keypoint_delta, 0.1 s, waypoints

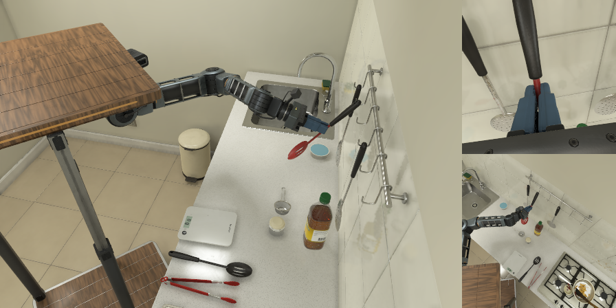R 308 692 906, 92 26 -29, -29 -5 -96, 8. Camera 1179, 0 67 75, 100 -1 0

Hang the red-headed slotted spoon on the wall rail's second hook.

R533553490505433491509434506
